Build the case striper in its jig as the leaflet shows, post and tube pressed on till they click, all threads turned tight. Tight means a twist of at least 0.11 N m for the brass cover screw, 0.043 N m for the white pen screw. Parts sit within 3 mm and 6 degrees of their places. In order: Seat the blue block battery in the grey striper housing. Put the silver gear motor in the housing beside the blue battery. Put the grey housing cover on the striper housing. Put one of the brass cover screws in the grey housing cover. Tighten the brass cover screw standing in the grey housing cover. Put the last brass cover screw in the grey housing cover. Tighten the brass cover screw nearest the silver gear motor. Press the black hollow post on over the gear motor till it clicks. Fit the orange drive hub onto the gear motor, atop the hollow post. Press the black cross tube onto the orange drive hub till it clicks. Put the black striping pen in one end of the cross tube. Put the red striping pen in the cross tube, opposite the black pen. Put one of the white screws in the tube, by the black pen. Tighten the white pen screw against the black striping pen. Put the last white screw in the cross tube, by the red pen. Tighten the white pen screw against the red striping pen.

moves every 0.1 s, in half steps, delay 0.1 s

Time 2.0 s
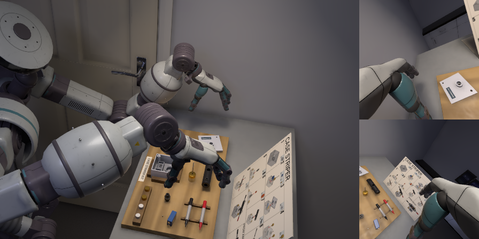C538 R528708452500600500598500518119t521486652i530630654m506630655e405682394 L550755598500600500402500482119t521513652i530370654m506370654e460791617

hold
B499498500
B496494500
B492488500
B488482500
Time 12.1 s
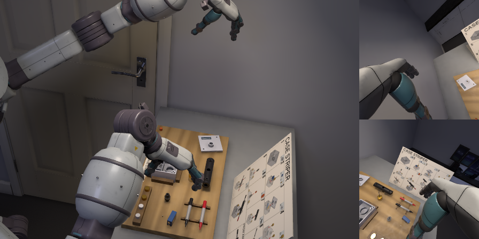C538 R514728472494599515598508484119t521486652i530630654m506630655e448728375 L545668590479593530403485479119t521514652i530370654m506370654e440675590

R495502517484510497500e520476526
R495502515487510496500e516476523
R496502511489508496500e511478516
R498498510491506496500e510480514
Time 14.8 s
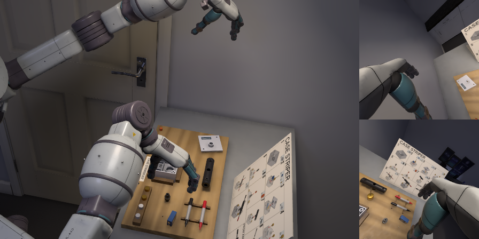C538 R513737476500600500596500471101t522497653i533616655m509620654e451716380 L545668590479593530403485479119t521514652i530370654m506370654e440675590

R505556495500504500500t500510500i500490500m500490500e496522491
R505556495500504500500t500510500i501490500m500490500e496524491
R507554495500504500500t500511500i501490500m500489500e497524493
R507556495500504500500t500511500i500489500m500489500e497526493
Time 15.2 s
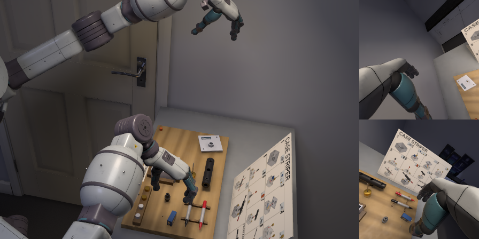C538 R515748475500600500595500468075t522509653i534603655m509606654e450720378 L545668590479593530403485479119t521514652i530370654m506370654e440675590

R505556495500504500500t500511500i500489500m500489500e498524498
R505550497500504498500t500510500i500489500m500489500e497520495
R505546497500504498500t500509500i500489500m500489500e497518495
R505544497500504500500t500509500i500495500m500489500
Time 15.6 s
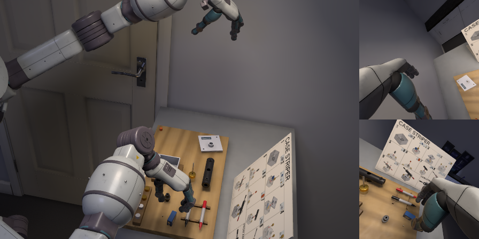C538 R516759474500600500594500465047t522523653i534588655m509592655e450724377 L545668590479593530403485479119t521514652i530370654m506370654e440675590

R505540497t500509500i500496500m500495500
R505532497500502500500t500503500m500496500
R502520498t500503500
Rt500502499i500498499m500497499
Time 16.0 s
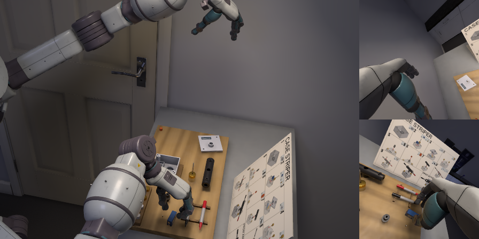C538 R517767473500600500593500463032t522531653i534583655m509584655e450728377 L545668590479593530403485479119t521514652i530370654m506370654e440675590

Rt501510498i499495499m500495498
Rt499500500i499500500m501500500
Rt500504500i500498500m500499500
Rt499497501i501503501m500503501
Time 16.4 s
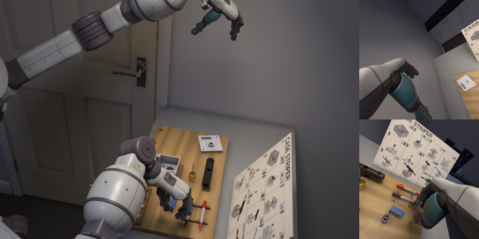C538 R517767473500600500593500463025t522535653i533581654m509581654e450729377 L545668590479593530403485479119t521514652i530370654m506370654e440675590

R500498512500502500500
R500496535i500502500
R500498555500504502500e535494545
R501502563500504502500e539494556
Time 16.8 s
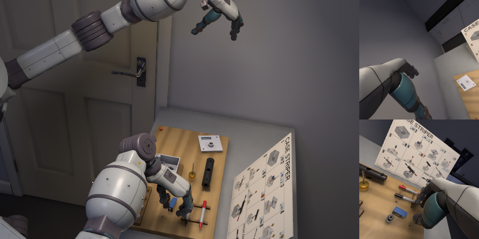C538 R517767477500600500593500462028t521534653i534582655m509583654e452729379 L545668590479593530403485479119t521514652i530370654m506370654e440675590

R501502549
R500502524500502500500
R499500504
hold
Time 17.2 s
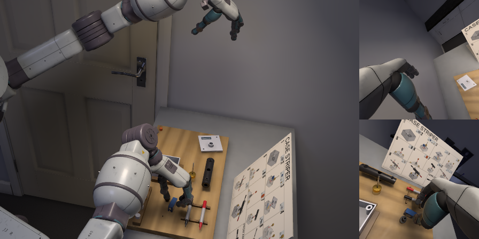C538 R517767486499600500592501460028t521534653i534582654m509583654e457728388 L545668590479593530403485479119t521514652i530370654m506370654e440675590

hold
Rt500503500i500497500m500497500
Rt501508498m500497499
Rt500501500i500500501m500499500
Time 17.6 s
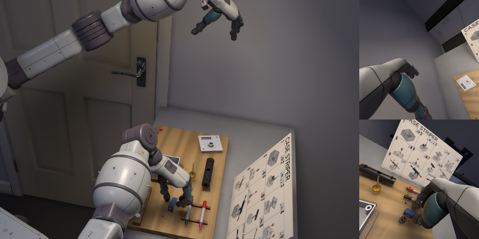C538 R517767485499600500592501460025t521535653i534581654m509581654e457728388 L545668590479593530403485479119t521514652i530370654m506370654e440675590

Rt500502500i500499500m500499500
R500502500t501511497i499494498m500494498
R499504504t500499501i500499500m500500501
R499510506m500501501
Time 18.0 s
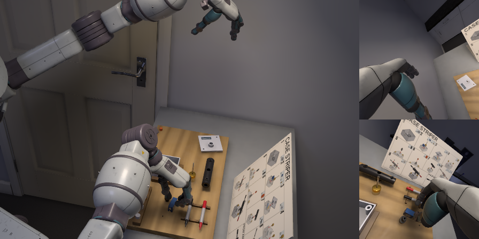C538 R517767485499600500592501460013t522543651i533577654m509577653e457728388 L545668590479593530403485479119t521514652i530370654m506370654e440675590

R499514508500498500500t499493502
R499518506
R499520504
R500524502
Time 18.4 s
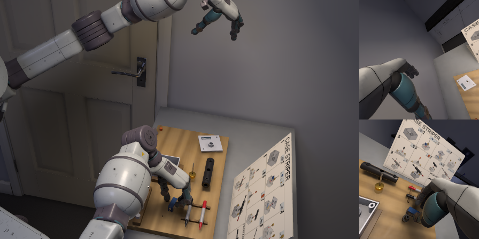C538 R516770487499600500592501461022t521537654i534580655m509579654e458729389 L545668590479593530403485479119t521514652i530370654m506370654e440675590

R500524500
R500520500
hold
hold
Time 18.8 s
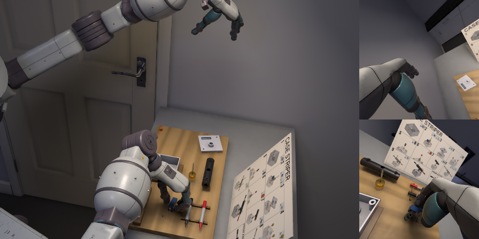C538 R516775487499600500592501461023t521536654i534580655m509579654e458732389 L545668590479593530403485479119t521514652i530370654m506370654e440675590

hold
hold
Rt500503500i500497500m500498500
Rt500507500i500494500m500495500
Ri500494500m500495500
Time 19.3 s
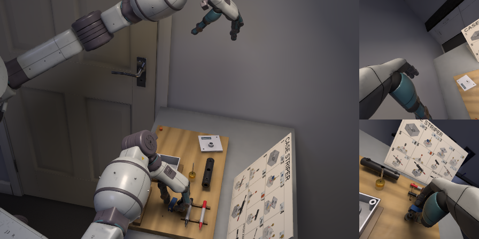C538 R516775487499600500592501461020t521538654i534578655m509578655e458732389 L545668590479593530403485479119t521514652i530370654m506370654e440675590

Rt500506500i500494500m500495500
Rt500504499i500497499m500499499
Rt501511496i499495498m500496498
Rt502518494i498493497m499493497
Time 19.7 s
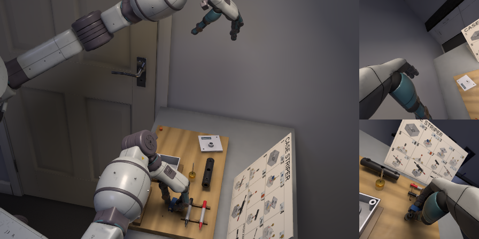C538 R516775487499600500592501461014t521541654i534574655m509576655e458732389 L545668590479593530403485479119t521514652i530370654m506370654e440675590

Rt502519494i498491497m499492497
R500496502m499491496
R500480502e503484505
R500464502500496500500
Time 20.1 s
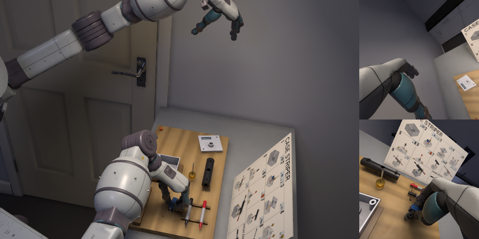C538 R516774487499600500592501461012t521542653i533574655m509575654e458732389 L545668590479593530403485479119t521514652i530370654m506370654e440675590

R499456504500488500500i499490497
R496458509500478502500
R495466517502462502500
R494476523501446504500e483490472
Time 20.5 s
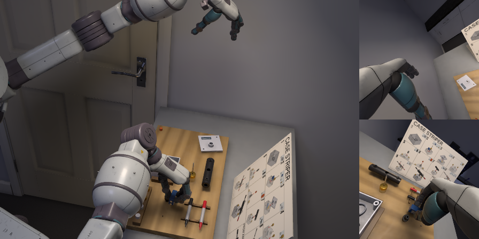C538 R516766489499600499596501471012t521542653i534574655m509575654e458728388 L545668590479593530403485479119t521514652i530370654m506370654e440675590

R493486529503430505500e479498470
R492486535505420505500e477502467
R489490541505410505500e481510472
R489490541507404505500e487514483
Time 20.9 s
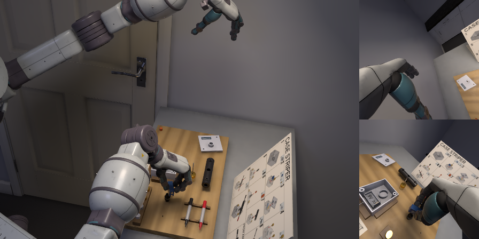C538 R514762495496600500598504521012t521542653i534574655m509575654e454727383 L545668590479593530403485479119t521514652i530370654m506370654e440675590

R490494543509402506500e494520491
R493492541511404506500
R493494541511406506500
R491494541511408506500
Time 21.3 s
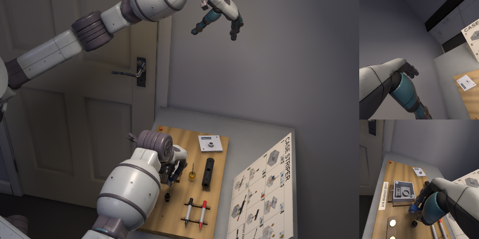C538 R512760504492600500562505578012t521542653i534574655m509575654e453730382 L545668590479593530403485479119t521514652i530370654m506370654e440675590

R490498543511406506500
R489498547511402506500
R489498547513398506500e551526599
R489500547513398506500
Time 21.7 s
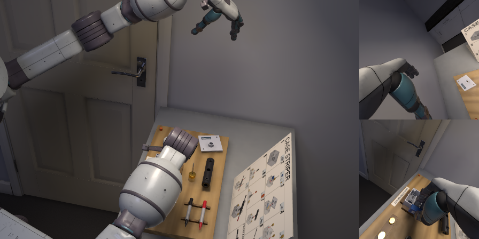C538 R510759512489599501499498600012t521542653i534574655m509575654e460737394 L545668590479593530403485479119t521514652i530370654m506370654e440675590

R489502547513402506500
R488504547513404506500
R490502543513410504500e536504626
R491502539511416504500e529488619
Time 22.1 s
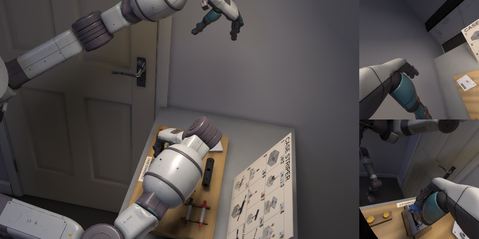C538 R507759522484599504436487576012t521542653i534574655m509575654e470741417 L545668590479593530403485479119t521514652i530370654m506370654e440675590

R492502533510426502500e523464598
R490506531510434502500e518448580
R494508523508446501500e511450563
R495514517506458501500e507462550
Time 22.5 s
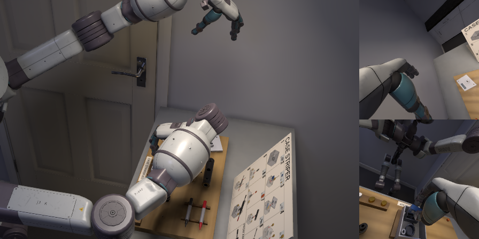C538 R506760528481598504408481534012t521542653i534574655m509575654e475736437 L545668590479593530403485479119t521514652i530370654m506370654e440675590

R498512512502474500500e503474531
R499506506500488500500
hold
hold
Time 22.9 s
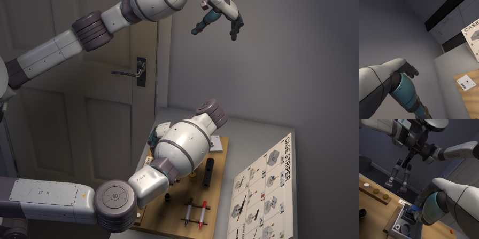C538 R505762530480598503404480519012t521542653i534574655m509575654e476730444 L545668590479593530403485479119t521514652i530370654m506370654e440675590

R500502500
R502510500500502502500
R504520501501502504500
R504524501501502506500
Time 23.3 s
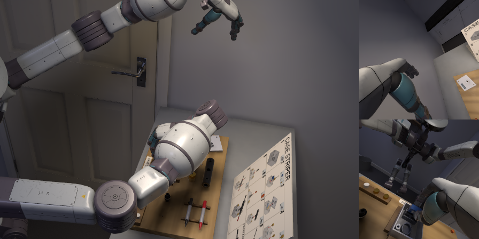C538 R505763530480598503404479520012t521542653i534574655m509575654e476731444 L545668590479593530403485479119t521514652i530370654m506370654e440675590

R504524501501500506500
R502520500
R500514500
R500508498
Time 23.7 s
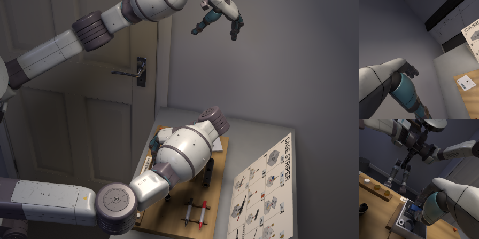C538 R506768531476597504405476519012t521542653i534574655m509575654e476734445 L545668590479593530403485479119t521514652i530370654m506370654e440675590

R502506498
R502506498
R500506500
R500506500
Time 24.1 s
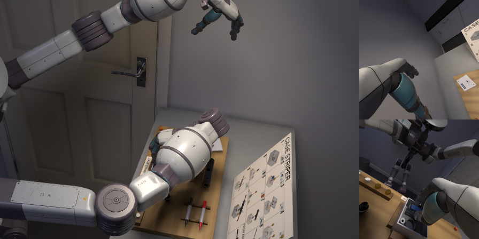C538 R506769530476597504405476520012t521542653i534574655m509575654e476735445 L545668590479593530403485479119t521514652i530370654m506370654e440675590

R500506500
Ri498490496m500493497
hold
R498504500500500500500
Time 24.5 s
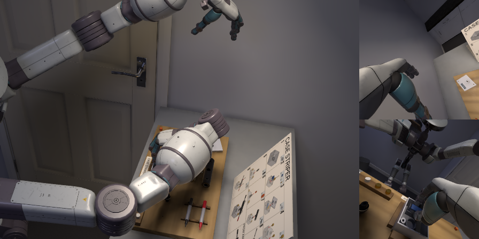C538 R506770530476597504405476520011t522542653i534574655m509574654e476736445 L545668590479593530403485479119t521514652i530370654m506370654e440675590

hold
Rt501514496i499493498m500495499
R500502500t500505499i500498500m500498500
R502498500t500499500i500501500m500501500e500490500
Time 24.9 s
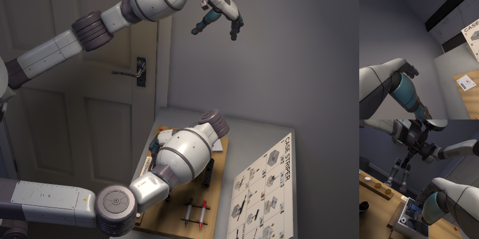C538 R506770530476597504405476520012t521542653i534574655m509574654e476736445 L545668590479593530403485479119t521514652i530370654m506370654e440675590

R502496500
R502494498i500501500m500501500
R502484498t500500499i500501500m500501500
R502474498t500498500i500503500m500503500
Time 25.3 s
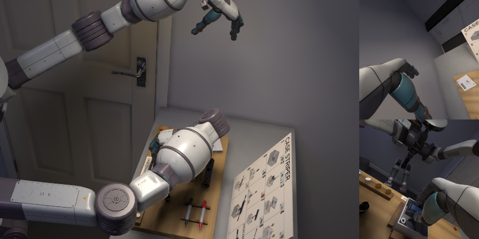C538 R506769530476597504405476520015t521540654i534576655m509576654e476734445 L545668590479593530403485479119t521514652i530370654m506370654e440675590

R500470500498504500500t500498500
R498472502498510500500t500498500
R498476502494528501500m500500501
R496482499489548502500e496492446
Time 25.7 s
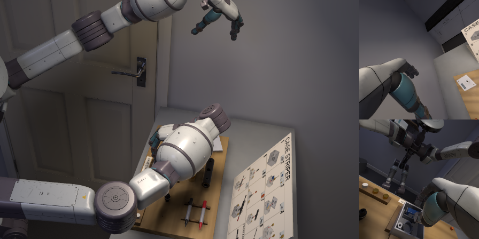C538 R506763530477597504406476525020t521538653i534578655m509579654e476732445 L545668590479593530403485479119t521514652i530370654m506370654e440675590

R494492497485568503500e491492417
R494496497481582505500e484492399
R492500499481590505500
R492496499481592505500e473484389
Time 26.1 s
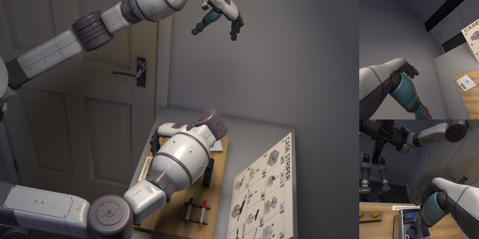C538 R505761530476597502430481569020t521538653i534578655m509578655e474730431 L545668590479593530403485479119t521514652i530370654m506370654e440675590

R492498499481592505500e470472395
R494498499481592503500e468458405
R492500499481592503500
R492498499481590503500e468438431
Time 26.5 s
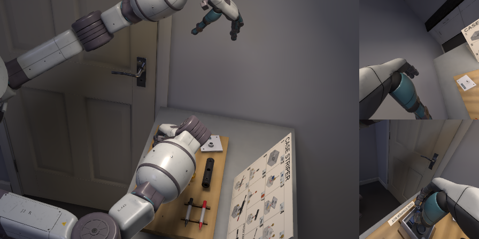C538 R504761530475597503486494599020t521538653i534578655m509578655e469725411 L545668590479593530403485479119t521514652i530370654m506370654e440675590

R492498499481586503500e469428446
R494496501482582501500e474420465
R494500501482580501500
R494498501482580501500e482416499
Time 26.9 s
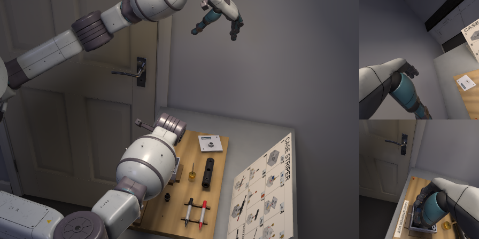C538 R503761530474597503544509589020t521537653i534578655m509578655e463711400 L545668590479593530403485479119t521514652i530370654m506370654e440675590

R494500499481580503500
R494498499479580502500e492416533
R494496501477582502500
R494496501477586502500
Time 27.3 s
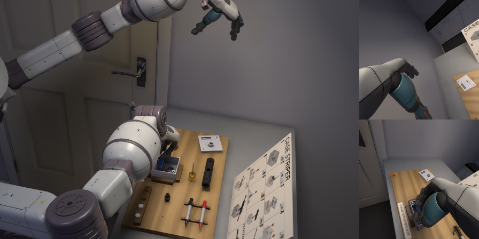C538 R501760530473596505584521550020t521537653i534578655m509578655e461695403 L545668590479593530403485479119t521514652i530370654m506370654e440675590

R496500499477586502500e505434576
R496504499477576502500
R496508499482558501500
R498516500488536500500e506478548
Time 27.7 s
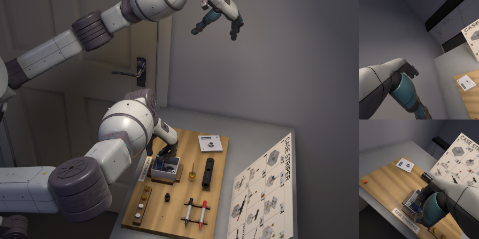C538 R500761530473596506596527494020t521537653i534578655m509578655e461682416 L545668590479593530403485479119t521514652i530370654m506370654e440675590

R500520500492518501500
hold
hold
hold
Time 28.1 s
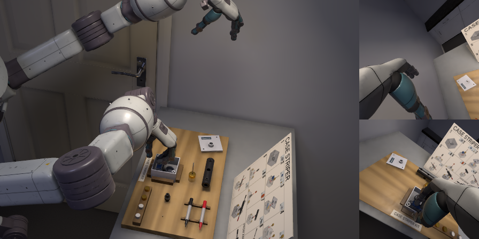C538 R500763530474596505594527481020t521537653i534578655m509578655e462679423 L545668590479593530403485479119t521514652i530370654m506370654e440675590

hold
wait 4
R514502502502500502500
R526504505503500507500
R532508504503502509500
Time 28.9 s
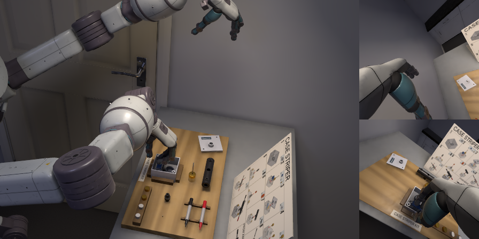C538 R501763530473596505594527482020t521537653i534578655m509578655e462680423 L545668590479593530403485479119t521514652i530370654m506370654e440675590

R526508503503502507500
R518512501501500504500
R510516500501500504500
R504520501
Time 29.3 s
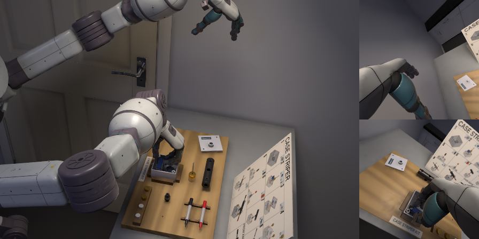C538 R506765531468595506593532481020t521537653i534578655m509578655e464683424 L545668590479593530403485479119t521514652i530370654m506370654e440675590

R502518500e502504502
R500516500e500498502
R500510500
R500510500
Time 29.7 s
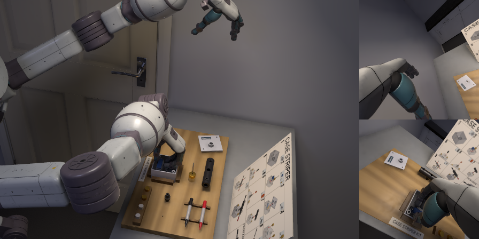C538 R507769531467594507592533481020t521537653i534578655m509578655e465685424 L545668590479593530403485479119t521514652i530370654m506370654e440675590

R500512500
hold
Rt501502500
R500512500500500500500
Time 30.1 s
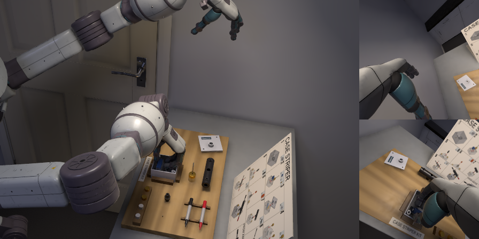C538 R507769531467594507592534481021t521536653i534578655m509578655e465685424 L545668590479593530403485479119t521514652i530370654m506370654e440675590

hold
R498510500t501503500i500497500m500497500
R498506502i500499500m500498500
R500500502t501507498i499497499m500497498
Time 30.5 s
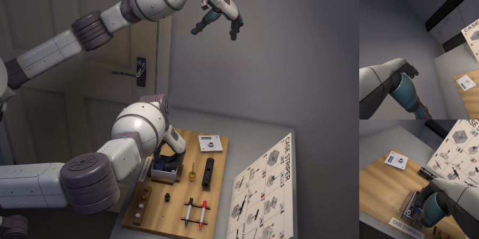C538 R507769531466594508592534482020t521537653i534578655m509577655e465685424 L545668590479593530403485479119t521514652i530370654m506370654e440675590

R500498502499500496500t501513496i499494498m499494497
R500496502497500491500t502519495i499491498m499492497
R498494502498500487500i499493498
R496494501498500487500t501506498i500497499m500498499
